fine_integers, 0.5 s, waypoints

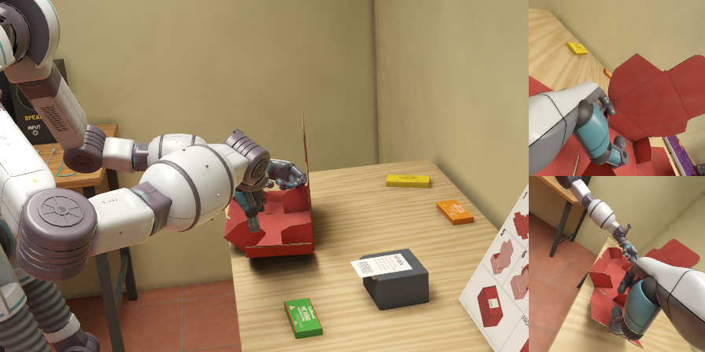R 576 -65 137, 11 12 -99, 4 99 12, 16, tips 24 32 133, 26 83 135, 8 54 93. L 647 270 89, 11 -99 -13, -98 -13 15, 32, tips 24 -22 137, 24 -94 138, 9 -54 93. Base. Camera 641 -1610 823, -2 94 -35, 100 -1 -8
57582,-6527,13746,690,30314,1861,1608,2380,3236,13345,2585,8335,13537,823,5433,9270,64654,27018,8857,14539,-11171,11173,3192,2373,-2191,13650,2373,-9407,13838,855,-5439,9269,0,0,0

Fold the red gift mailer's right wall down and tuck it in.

55087,4094,13302,673,29621,189,1631,2392,3230,13381,2586,8337,13532,812,5443,9264,64957,27020,8849,15184,-9899,9636,3436,2341,-2140,13649,1984,-9902,13887,856,-5440,9280,10,-20,-4
